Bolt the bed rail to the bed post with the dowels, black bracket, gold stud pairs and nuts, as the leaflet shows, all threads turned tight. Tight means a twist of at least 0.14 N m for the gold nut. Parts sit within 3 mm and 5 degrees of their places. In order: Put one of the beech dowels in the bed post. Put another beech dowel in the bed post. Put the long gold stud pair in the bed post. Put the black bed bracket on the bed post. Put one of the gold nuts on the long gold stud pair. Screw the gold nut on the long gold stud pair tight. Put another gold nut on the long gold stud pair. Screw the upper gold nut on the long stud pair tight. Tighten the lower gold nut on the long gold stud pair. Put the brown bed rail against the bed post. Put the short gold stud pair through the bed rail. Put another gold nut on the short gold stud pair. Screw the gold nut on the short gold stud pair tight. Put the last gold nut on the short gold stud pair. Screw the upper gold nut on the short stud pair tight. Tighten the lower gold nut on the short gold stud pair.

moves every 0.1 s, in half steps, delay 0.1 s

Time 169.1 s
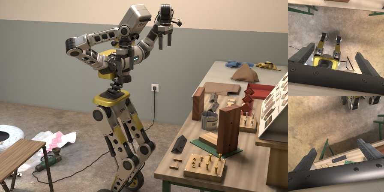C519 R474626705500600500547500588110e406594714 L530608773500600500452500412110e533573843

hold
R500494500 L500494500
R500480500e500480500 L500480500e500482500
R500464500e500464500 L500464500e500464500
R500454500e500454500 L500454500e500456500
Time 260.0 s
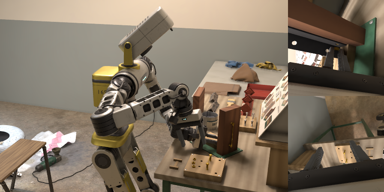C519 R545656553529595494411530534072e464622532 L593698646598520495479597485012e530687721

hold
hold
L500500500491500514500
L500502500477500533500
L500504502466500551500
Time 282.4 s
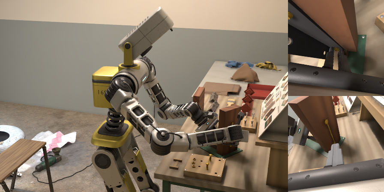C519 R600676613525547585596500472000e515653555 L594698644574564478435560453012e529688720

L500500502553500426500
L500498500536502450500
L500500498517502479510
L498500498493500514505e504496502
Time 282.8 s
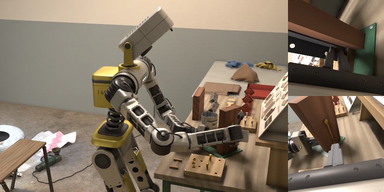C519 R600676613525547585596500472000e515653555 L594698645597522495478596483012e528688719

L494500496468500547500
L494506496451500572500
L494504496442500586500
L494502496442502586500
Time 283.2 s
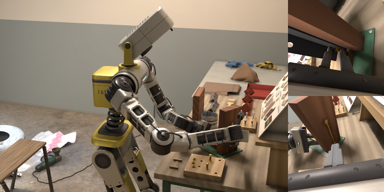C519 R600676613525547585596500472000e515653556 L594698645588546489453582466022e528688719

L498502498447502576500
L500502500462500554500
L500502500481500525500
L500504500507500488492
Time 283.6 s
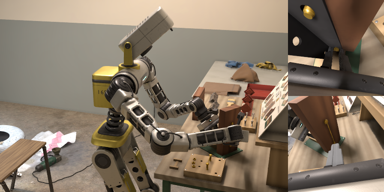C519 R600676613525547585596500472000e515653555 L594698644554576464422529445017e529687719

L502504502538500448500
L500502500542500442496
L500502500523500467500
L500502500508500490496
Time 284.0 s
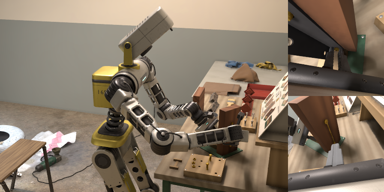C519 R600676613525547585596500472000e515653555 L594698644571566476432556452012e528688719

L500502500
hold
L502504500511500486500
L504504502532500457500
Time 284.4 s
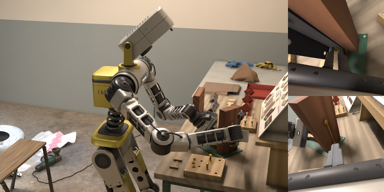C519 R600676613525547585596500472000e515653555 L594698644574563478435560454012e528688719

L504504504547500436500e502500500
L504502502551500428500
L502502502542500444500
L502502502521500473500
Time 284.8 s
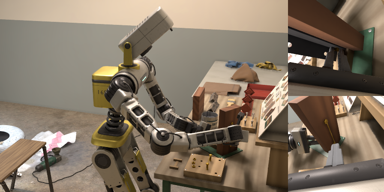C519 R600676613525547585596500472000e515653555 L594698644595531493468592476012e527688719

L500502500496500510510
L498500498472500543505
L496506496455500570500e500500504
L492504494443502584500
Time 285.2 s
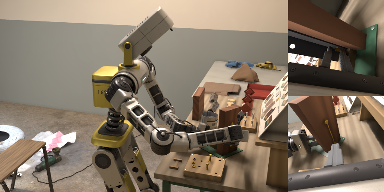C519 R600676613525547585596500472000e515653555 L595698645594533493466591475019e527688719

L496500498441502584500
L500502500447500576500
L500504500460500558500
L500504498479500529500
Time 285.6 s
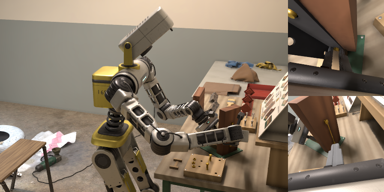C519 R600676613525547585596500472000e515653555 L594698644561573470425541447017e529688719

L500504500504500496492
L502502500528500461500
L502502502545500434500
L502502502557500418500
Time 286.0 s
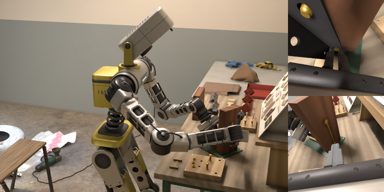C519 R600676613525547585596500472000e515653555 L594699644561573470425541447012e529688719

L502500502561500415496
L502500500555500424500
L500500500542502442500
L500500500523502471500
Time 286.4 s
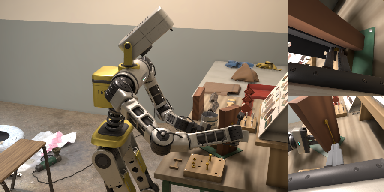C519 R600676613525547585596500472000e515653555 L594698645594533493467591475012e526689719

L498500498500502504510
L496500496476500537505e502498502
L496500496457500564500
L496502496445500582500
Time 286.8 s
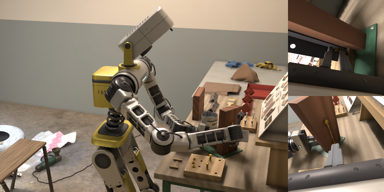C519 R600676613525547585596500472000e515653555 L594698645595531493468592477017e527689719

L496500498442500587500
L500500500445500578500
L500502500457500562500
L500504498477500535500
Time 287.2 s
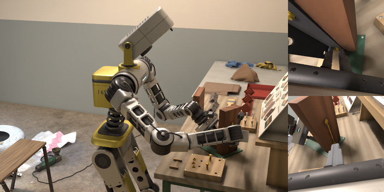C519 R600676613525547585596500472000e515653555 L594698644563572471426543448017e528688719

L500504498498502502492
L502504500523502467500
L502504502543500438496
L502504504557500420500
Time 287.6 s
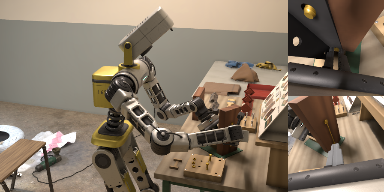C519 R600676613525547585596500472000e515653555 L594699644559574468424538447012e528688719

L502502502561500415496
L502502502557500422500e502500498
L500500502545500438500
L500500500527502465500
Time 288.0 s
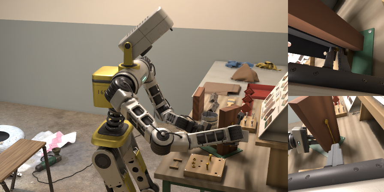C519 R600676613525547585596500472000e515653555 L594698645593535492464590474012e526689719

L500502500506500496510
L498502498481500531505
L496500498460500560500
L496500496447500578500
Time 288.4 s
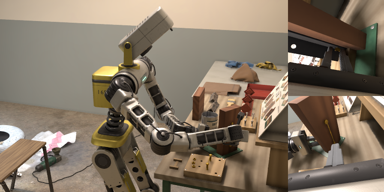C519 R600676613525547585596500472000e515653555 L594698645595529494470593478017e526689718

L496500496442500586500e510496498
L498502498443500580500
L500504500453500566500
L500504500472500539500
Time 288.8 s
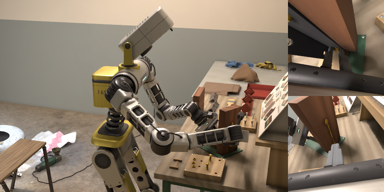C519 R600676613525547585596500472000e515653555 L594698644565571472428546449017e527688718

L500502500494502508492
L500504500525500469500
L502502500544500440496
L500500500532500453500
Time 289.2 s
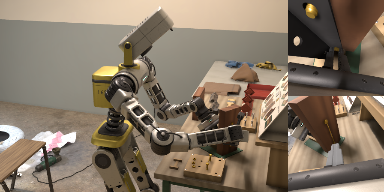C519 R600676613525547585596500472000e515653555 L594699645559574468424538447012e528688718

L500502500513502481496
L500502500
hold
L500502500504500494500
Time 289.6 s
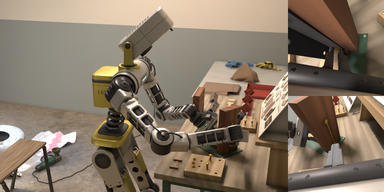C519 R600676613525547585596500472000e515653555 L594699645574564478434560454012e527689719

L502502502521498469500
L502502502540498444500
L502502502551500430500
L502500502549502432500
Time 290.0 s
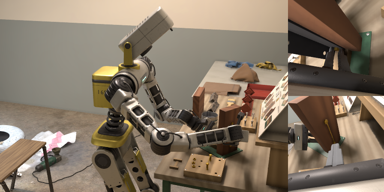C519 R600676613525547585596500472000e515653555 L594698645586549487450579464012e526689719

L500500500530502459500
L500502500510500492510
L498502498483500529504
L496500498462500558500e500500502
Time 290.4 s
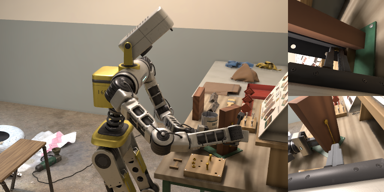C519 R600676613525547585596500472000e515653555 L594698645598521495478596484018e525689718

L496500496447500578500
L498500498442500586500
L498500498443500582500
L500502498451500570500
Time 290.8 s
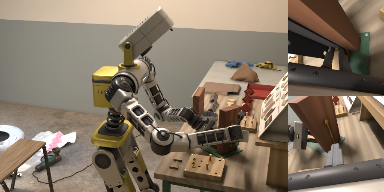C519 R600676613525547585596500472000e515653555 L594698645575563480436562455016e526689718

L500504498470500541500
L500506500491500512493
L500504500517500477500
L502502502538500446500
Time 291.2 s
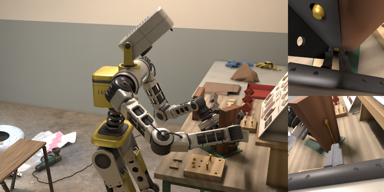C519 R600676613525547585596500472000e515653555 L594699644552577463421527444012e527689717

L502502502553500426496
L502502502561500415496
L502500502559502417500
L502500502551502430500e506498502
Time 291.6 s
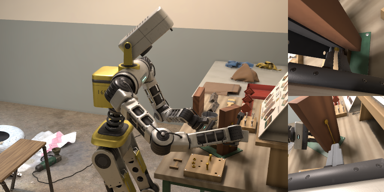C519 R600676613525547585596500472000e515653555 L594698645585550487449577462012e524690718

L500500500532502457500
L500500500511500486510
L498502498487500523505
L496506496466500553500
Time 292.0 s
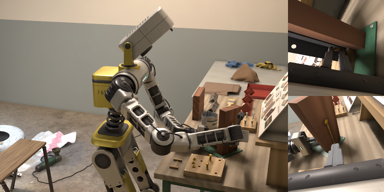C519 R600676613525547585596500472000e515653555 L594697645598520495480597484022e525689718

L494502496449500576500
L494500496442500587500e508496496
L498500498443500582500
L502502498449500572500
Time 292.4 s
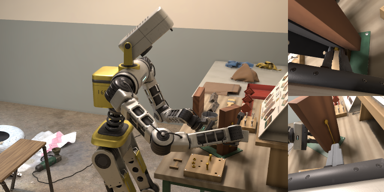C519 R600676613525547585596500472000e515653555 L594698645577561481438565456017e525690717

L500504498466502547500
L500504500487502521492
L500504502511500486500
L502502502534500453496
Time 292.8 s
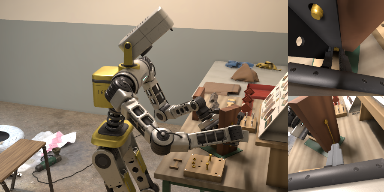C519 R600676613525547585596500472000e515653555 L594699645552577463421526445012e527689717

L502502502549500428500
L504502502559500415496
L502500502559500415500
L502500502553500426500
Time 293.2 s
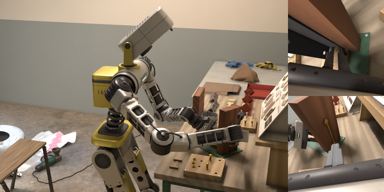C519 R600676613525547585596500472000e515653555 L594698645584553485446574461012e524690718

L500500500538502450500
L500500500517502479510
L500502500493500514505
L496504496470500549500e500500498
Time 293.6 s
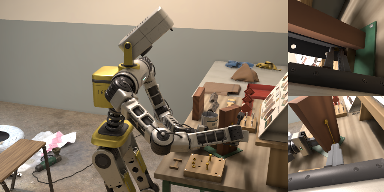C519 R600676613525547585596500472000e515653555 L594698645598519495480597485021e524690718

L494504496453500572500
L494500496441500585500
L498500498441500585500
L500502498447502576500
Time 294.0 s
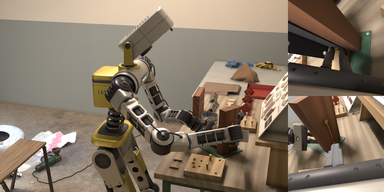C519 R600676613525547585596500472000e515653555 L594698645579558483440568458017e524690717

L500504498462502554500
L500504498481500527500
L500506500509500488492
L502504502538500448500
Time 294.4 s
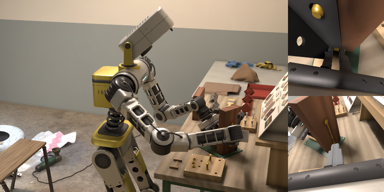C519 R600676613525547585596500472000e515653555 L594699644552577462421526444017e526689716

L500498500540500442500
L500498500521500467496
L500500500506500490496
hold
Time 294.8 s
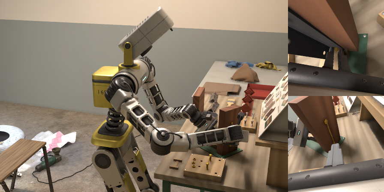C519 R600676613525547585596500472000e515653555 L594699645574564478435560453012e524690717

hold
hold
hold
L502500502523500471500
L502500502544500440500
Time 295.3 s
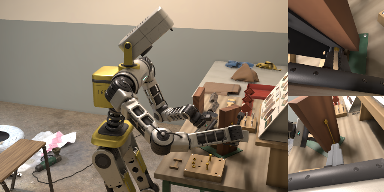C519 R600676613525547585596500472000e515653555 L594699645574564478435560454012e524690717

L502500502551500428500
L500498500547502432500e506498504
L498498500530502459500
L498500500508500492510
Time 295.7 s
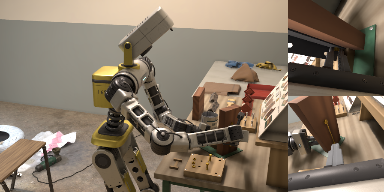C519 R600676613525547585596500472000e515653555 L594698645596526494473594480012e523690718

L498500498481500529505
L496504496460500560500
L492504494447500578500
L494500496442500587500
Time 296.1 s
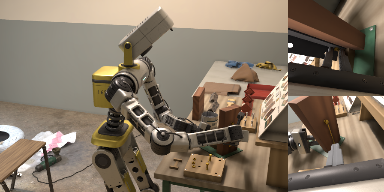C519 R600676613525547585596500472000e515653555 L594698645591539491460587471017e523690717

L500500500443500580500e518494493
L502502500451500568500
L500504500470500543500
L500504498491502514492
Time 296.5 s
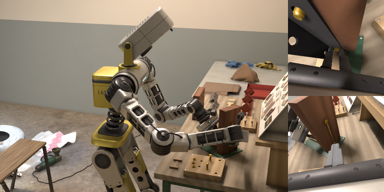C519 R600676613525547585596500472000e515653555 L594698645557575467424534445017e525690716

L502504500517502477500
L502502502538500446496
L504502504553498424500
L504502504560500413496
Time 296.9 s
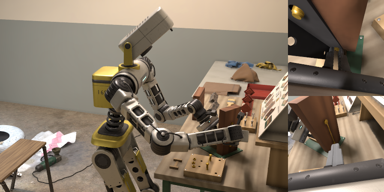C519 R600676613525547585596500472000e515653555 L594699645565570473428547449012e525690716

L502500502559502417500
L502500502551502430500
L500500500532500457500
L500500500511500486510
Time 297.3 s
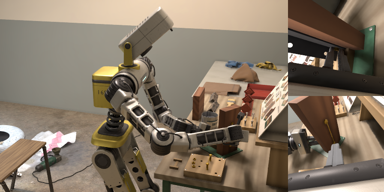C519 R600676613525547585596500472000e515653555 L594698645596527494472594479012e523691718

L498500500487500521505
L496506498466500553500
L496502496451500574500e502498494
L496500496442500586500
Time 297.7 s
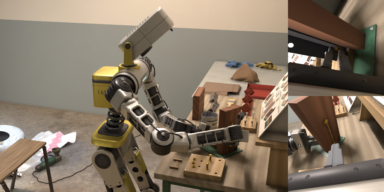C519 R600676613525547585596500472000e515653555 L594698645593537492462589473017e522691717

L498500498441500583500
L500502498449500572500
L500504498466502549500
L500504500487502521492
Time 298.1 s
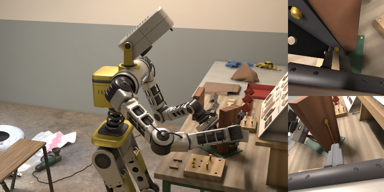C519 R600676613525547585596500472000e515653555 L594698645559574468424536446017e524690715

L500504500511500484500
L502502502534500451500
L504504502551500428500
L504502504559500415496
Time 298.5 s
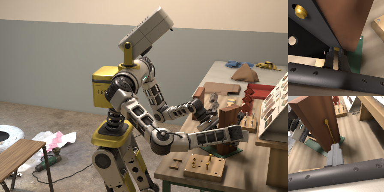C519 R600676613525547585596500472000e515653555 L594699645564571471427545449012e524690716

L502500504559500417500
L502500502553500428500
L502500500536500450500
L502500500517500479510
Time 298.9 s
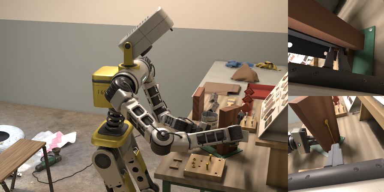C519 R600676613525547585596500472000e515653555 L594698645595530494470593478012e521691717

L500500500493500514505e506498502
L496506498470500547500
L496502496451500570500
L494500496441500585500
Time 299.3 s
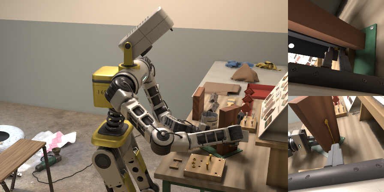C519 R600676613525547585596500472000e515653555 L594698645594534493465590475017e522691717

L496500498441500585500
L500502498447502576500
L500504498462502554500
L500504498483500527500
